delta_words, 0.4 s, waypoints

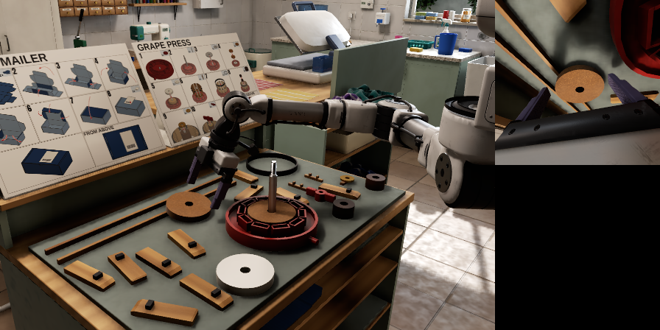R -100 470 987, -36 93 -5, 55 16 -82, 110. Base. Camera 1412, 1 37 93, 100 -2 0

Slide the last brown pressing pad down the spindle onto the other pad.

R left 17 down 22 near 7 tipaway 0 B500500500
